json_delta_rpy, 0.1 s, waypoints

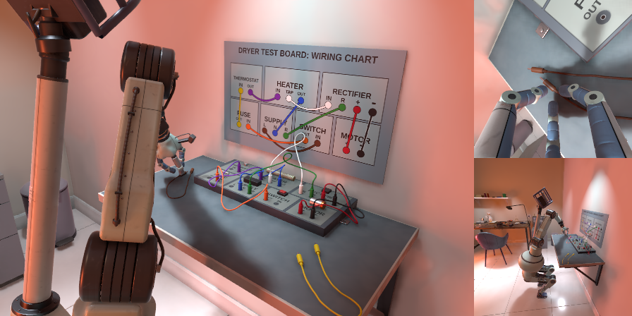R 442 389 36, 46 6 -89, -87 -18 -46, 22, tips 0 -18 147, 17 10 147, -17 10 147. Base. Camera -260 -480 505, 71 61 -36, 65 -76 1

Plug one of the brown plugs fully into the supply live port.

{"arm": {"position": {"x": 2.5, "y": 1.0, "z": 19.8}, "rotation": {"roll": -2.0, "pitch": 14.8, "yaw": 10.3}, "grip": 0.15, "thumb": {"thumb_x": 0.0, "thumb_y": 0.6, "thumb_z": -0.2}, "index": {"index_x": 0.2, "index_y": -0.1, "index_z": 0.2}, "middle": {"middle_x": 0.7, "middle_y": -0.3, "middle_z": -0.4}}, "base": {"forward": -0.3, "left": 0.4, "turn_left": 0.0}}
